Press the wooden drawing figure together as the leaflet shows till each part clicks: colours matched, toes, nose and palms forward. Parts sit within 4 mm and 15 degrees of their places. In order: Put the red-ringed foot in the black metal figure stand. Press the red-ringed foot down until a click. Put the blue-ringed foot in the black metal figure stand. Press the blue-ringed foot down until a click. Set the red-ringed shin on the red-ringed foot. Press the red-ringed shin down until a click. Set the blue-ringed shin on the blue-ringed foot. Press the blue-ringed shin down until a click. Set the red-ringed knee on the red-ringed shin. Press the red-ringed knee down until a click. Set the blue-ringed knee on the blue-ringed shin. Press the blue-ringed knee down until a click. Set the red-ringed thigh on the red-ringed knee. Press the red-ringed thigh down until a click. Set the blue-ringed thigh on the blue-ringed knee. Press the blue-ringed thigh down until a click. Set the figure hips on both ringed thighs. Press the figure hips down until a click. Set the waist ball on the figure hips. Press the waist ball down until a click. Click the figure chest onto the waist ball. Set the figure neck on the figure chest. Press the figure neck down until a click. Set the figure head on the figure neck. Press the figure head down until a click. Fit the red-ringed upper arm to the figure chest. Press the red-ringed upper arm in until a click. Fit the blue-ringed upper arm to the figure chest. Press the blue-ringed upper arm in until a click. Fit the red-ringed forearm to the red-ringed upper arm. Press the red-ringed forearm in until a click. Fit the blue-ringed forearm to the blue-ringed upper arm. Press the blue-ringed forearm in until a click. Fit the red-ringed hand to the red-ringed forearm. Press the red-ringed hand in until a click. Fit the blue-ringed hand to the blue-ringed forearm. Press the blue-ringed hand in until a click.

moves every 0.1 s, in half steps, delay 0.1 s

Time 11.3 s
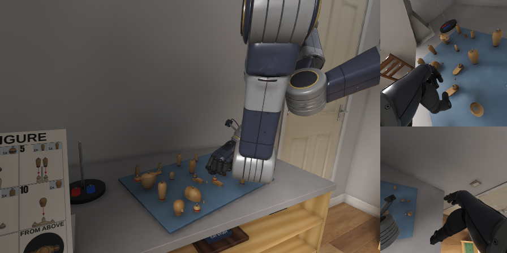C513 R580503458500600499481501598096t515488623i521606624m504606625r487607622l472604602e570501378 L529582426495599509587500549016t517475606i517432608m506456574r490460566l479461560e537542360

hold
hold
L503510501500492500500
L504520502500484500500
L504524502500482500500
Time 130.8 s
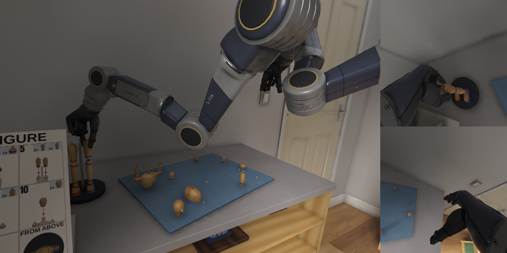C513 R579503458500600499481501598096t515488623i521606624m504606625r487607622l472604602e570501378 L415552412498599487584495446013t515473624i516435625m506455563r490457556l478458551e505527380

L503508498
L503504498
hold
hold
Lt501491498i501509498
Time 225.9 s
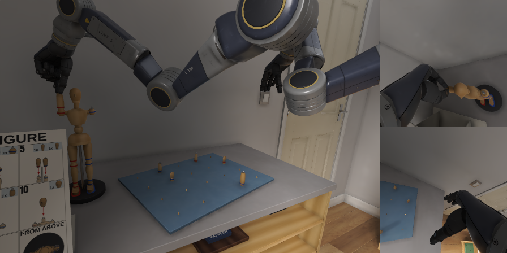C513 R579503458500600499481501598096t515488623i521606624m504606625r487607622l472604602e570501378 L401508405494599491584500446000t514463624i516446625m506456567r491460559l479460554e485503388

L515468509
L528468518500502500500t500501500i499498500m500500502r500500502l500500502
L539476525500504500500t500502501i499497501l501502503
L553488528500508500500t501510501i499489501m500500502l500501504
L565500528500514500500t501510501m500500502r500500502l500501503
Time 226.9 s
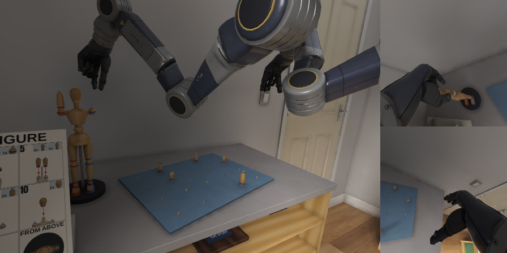C513 R579503458500600499481501598096t515488623i521606624m504606625r487607622l472604602e570501378 L428505418492599493571501430016t515474625i515431625m507456572r490460564l479461559e499510394

L594540535502532496500
L592542534502534496500m500501501
L591542532501534497500e555536486
L592544529501536497500
L592544529502536496500
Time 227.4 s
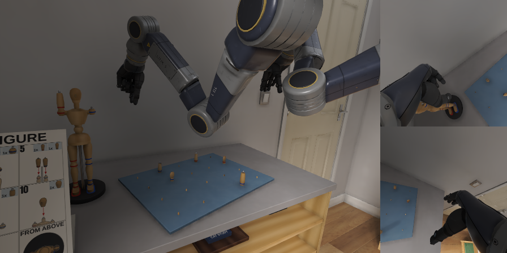C513 R579503458500600499481501598096t515488623i521606624m504606625r487607622l472604602e570501378 L455518430493600497543500410016t515475625i515431625m507457574r490460566l479461559e517524389

L593546527502536496500
L592546525501536497500
L592548522500536496500
L594548518500534496500
L595548515501534497500
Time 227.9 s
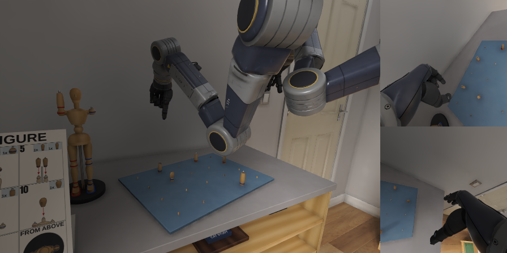C513 R579503458500600499481501598096t515488623i521606624m504606625r487607622l472604602e570501378 L478530437495600499513500401016t515475625i515431625m507457574r490460566l479461559e527532381

L594548514501534497500
L595548508501532497500
L595548501501532497500
L595546492501530497500
L596546484501528497500
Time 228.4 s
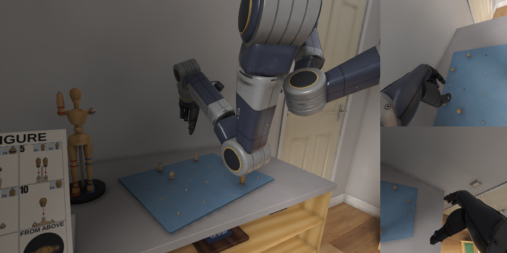C513 R579503458500600499481501598096t515488623i521606624m504606625r487607622l472604602e570501378 L507546440497600501478500402016t515475625i515431625m507457574r490460566l479461559e535541363

L596544479501524497500
L594542476501522497500
L590542474499522498500
L583540474499520498500
L573536477501516497500
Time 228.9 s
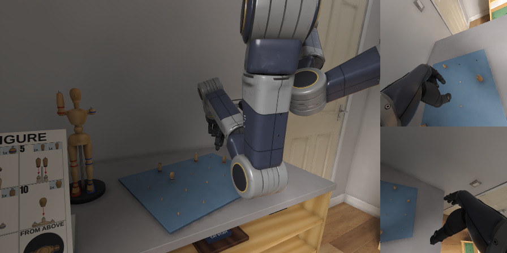C513 R579503458500600499481501598096t515488623i521606624m504606625r487607622l472604602e570501378 L531557434498600501458500409016t515475625i515431625m507457574r490460566l479461559e536544348

L565534480499514498500
L558530482499512498500
L548528486499508498500
L539526490500504500500
L529524493
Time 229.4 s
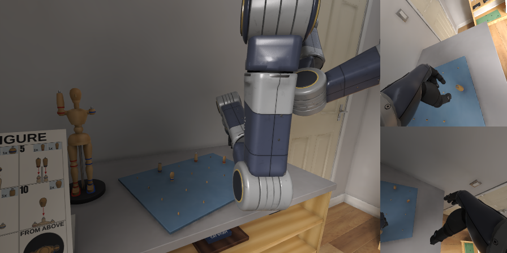C513 R579503458500600499481501598096t515488623i521606624m504606625r487607622l472604602e570501378 L549567429500600500447500415016t515475625i515431625m507457574r490460566l479461559e533544337

L518518495
hold
hold
L502498499
hold
L502512499
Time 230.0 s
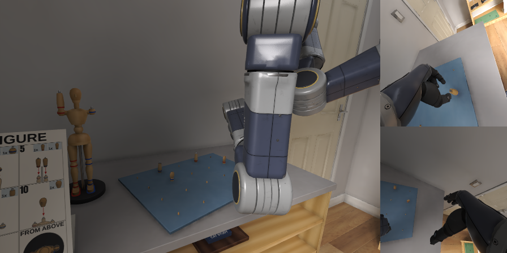C513 R579503458500600499481501598096t515488623i521606624m504606625r487607622l472604602e570501378 L552570429500600500446500416016t515475625i515431625m507457574r490460566l479461559e533544336

L499534498
L497546499
L500548500
L502540499502500499500
L501526497
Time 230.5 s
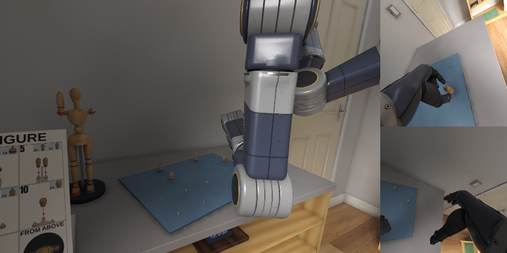C513 R579503458500600499481501598096t515488623i521606624m504606625r487607622l472604602e570501378 L552581429500600500446500416016t515475625i515431625m507457574r490460566l479461559e532544333

L501512497
L502504499
hold
hold
Lt500494500i500505500
hold
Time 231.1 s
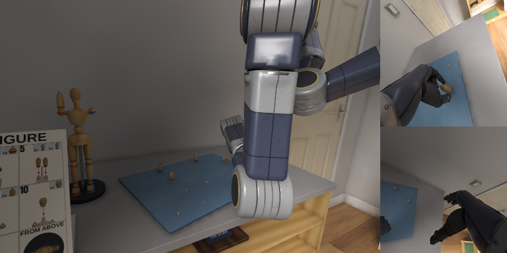C513 R579503458500600499481501598096t515488623i521606624m504606625r487607622l472604602e570501378 L552583429500600500446500416015t515475625i515431625m507457574r490460566l479461559e531544332

Lt500494500i501505500
Lt500494500i501505500
Lt500495500i501505500
Lt500499500i500501500
Lt500495498i500504498m500500499r500500499
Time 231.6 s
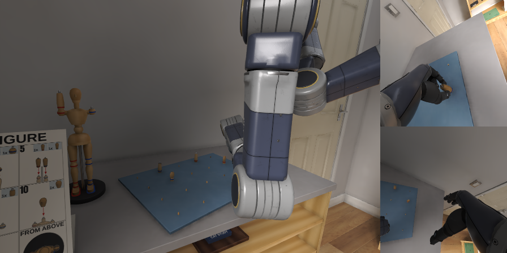C513 R579503458500600499481501598096t515488623i521606624m504606625r487607622l472604602e570501378 L552583429500600500446500416005t515467625i516437626m507457574r490460566l479461559e531544332

Lt501490497i501509497m500500497r500500497l500499498
Lt501488496i501511497l501500497
Lm500500497r500500497l501499497
Lt501488496i502511496m500500497r500500497l501499498
Lm500500497r500500497l500500498
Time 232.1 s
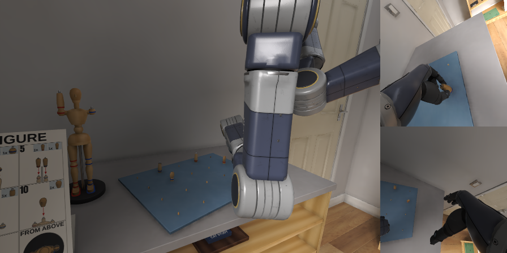C513 R579503458500600499481501598096t515488623i521606624m504606625r487607622l472604602e570501378 L552583429500600500446500416003t515466624i515438625m507457571r490460562l479460556e531544332

Lm500500497r500500497l500500498
hold
Lm500500497r500499497l500499498
hold
Lt501489497m500500497l500499498
Lr499499499l500499498
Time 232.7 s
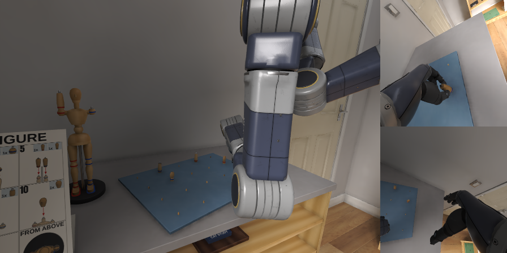C513 R579503458500600499481501598096t515488623i521606624m504606625r487607622l472604602e570501378 L552583429500600500446500416003t515466624i516438625m507457566r491459558l479459553e531544332

L499500498
Li501511497m500499499r499499499
hold
hold
L502484499t500491498i501509498m500499499r500498499
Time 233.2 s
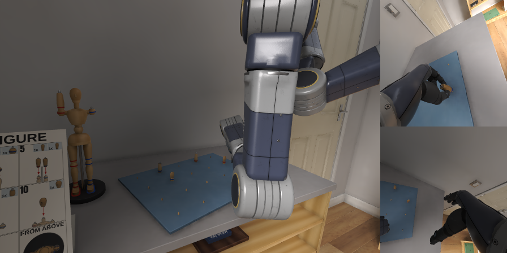C513 R579503458500600499481501598096t515488623i521606624m504606625r487607622l472604602e570501378 L551584429500600500446500416004t515466624i515438625m507456563r490458556l478458551e531544332

L499472498t500493498i501507498
L488466500t501494498i501506498m500500501r500499501l500500501
L473464503t501495498r500501502
L460462504i501505499m499501503r500501502l501501502
L449460506t501495499i501504499m499501503r500501502l501501502
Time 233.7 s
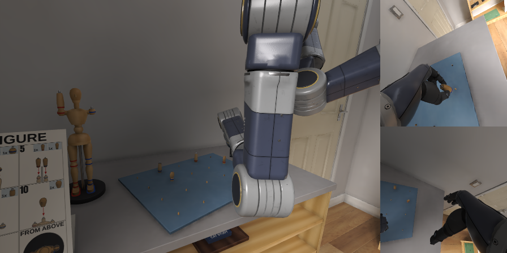C513 R579503458500600499481501598096t515488623i521606624m504606625r487607622l472604602e570501378 L547576430500600501446501416005t515467624i515438625m507455564r490458557l478458552e533544335

L440458510t500496499m500500503r500501502l501501502
L432454512i500504499r500501502
L425452512m500500502l500501502
L418450512t501496499r500500501e513494577
L414448507m500500502r500500501
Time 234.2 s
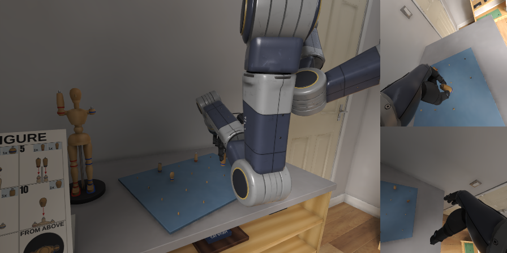C513 R579503458500600499481501598096t515488623i521606624m504606625r487607622l472604602e570501378 L527563433500600501446501416005t515467624i515437625m507456568r490459560l478460555e536544350

L415446500498496501500r500500501
L413444494498492501500
L413444489500490500500
L413446486500488500500t500497499
L414446484498486501500
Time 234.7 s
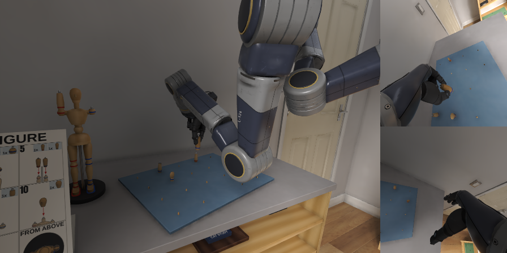C513 R579503458500600499481501598096t515488623i521606624m504606625r487607622l472604602e570501378 L505550433501600501451501413005t515467624i515437625m507456569r490459561l478460555e533540366

L416444483498486501500
L416446483501486502500e441470542
L420450482501486502500e418482505
L426454481500486500500e403488478
L424454477500484500500e405482473
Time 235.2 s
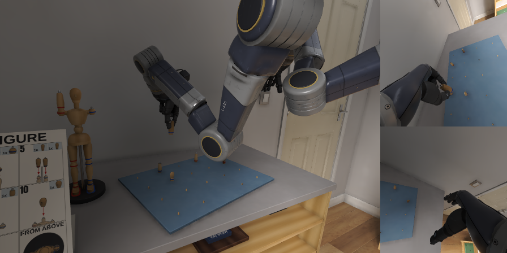C513 R579503458500600499481501598096t515488623i521606624m504606625r487607622l472604602e570501378 L479534428500600501464501407005t515467624i515438625m507456569r490459561l478460555e512532375

L418452476500484500500e408474475
L416450475500484500500e414466481
L414448476500484500500e423460487
L414450476501484502500e435456494
L416452475501484502500e442452499
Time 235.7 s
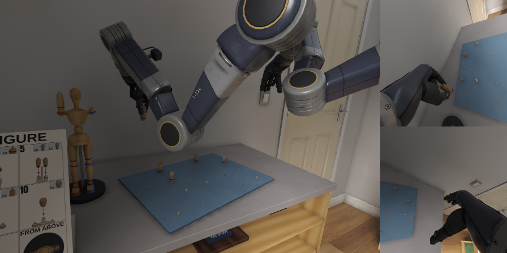C513 R579503458500600499481501598096t515488623i521606624m504606625r487607622l472604602e570501378 L454521422501600500479500402005t515467624i515438625m507456569r490459561l478460555e489522371

L420454478501486502500
L423460480501488502500
L432466482501490502500
L438470485500490500500
L446476487500492500500
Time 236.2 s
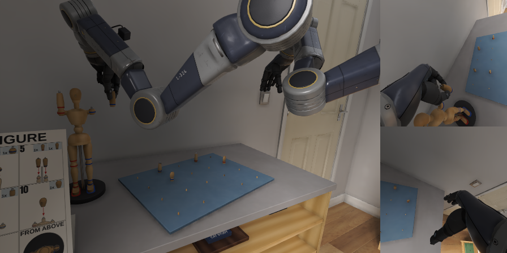C513 R579503458500600499481501598096t515488623i521606624m504606625r487607622l472604602e570501378 L434511417501600501490501401005t515467624i515438625m507456569r490459561l478460555e478512370

L453482489501494502500
L460490490501496502500
L470498493501496502500
L482502495
hold
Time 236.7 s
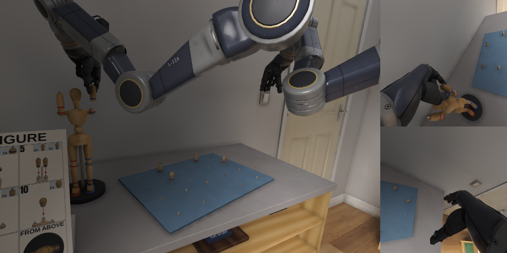C513 R579503458500600499481501598096t515488623i521606624m504606625r487607622l472604602e570501378 L420508414501600501496501400005t515467624i515438625m507456569r490459561l478460555e472503368

hold
hold
hold
hold
hold
